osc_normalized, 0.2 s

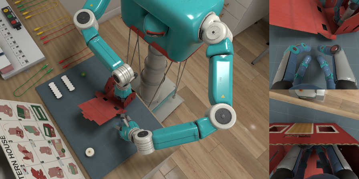R 384 100 22, 3 1 -100, 65 76 2, 0, tips 0 -3 123, 6 0 123, 0 4 123, -6 0 123. L 489 204 50, -9 -69 -72, -75 -43 51, 25, tips 0 19 123, 19 0 123, 0 -19 123, -19 0 123. Base. Camera 707 453 1017, -35 -31 -88, -71 70 4

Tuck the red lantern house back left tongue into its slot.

[0.000, 0.000, 0.000, 0.000, 0.000, 0.000, 1.00, 0.000, 0.000, 0.000, 0.000, 0.000, 0.000, 0.000, 0.000, 0.000, 0.000, 0.000, 0.000, 0.022, -0.186, -0.061, -0.020, -0.016, -0.066, 0.61, 0.000, 0.000, 0.000, 0.000, 0.000, 0.000, 0.000, 0.000, 0.000, 0.000, 0.000, 0.000, 0.000, 0.000, 0.000]
